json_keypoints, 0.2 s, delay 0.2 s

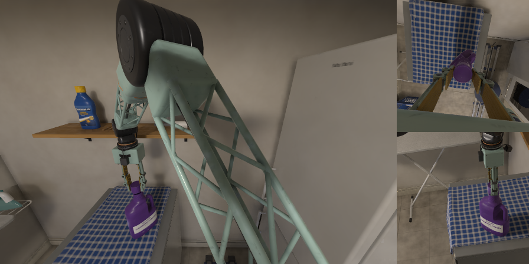R 649 549 327, -1 0 -100, -2 -100 0, 57. Camera 73 210 850, 94 0 -34, 0 -100 0
{"arm": {"points": [650.1, 548.9, 447.3, 650.0, 587.3, 327.3, 648.5, 510.6, 327.3]}}

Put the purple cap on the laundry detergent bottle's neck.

{"arm": {"points": [650.6, 548.7, 430.7, 651.3, 582.6, 310.9, 650.0, 515.5, 310.6]}}
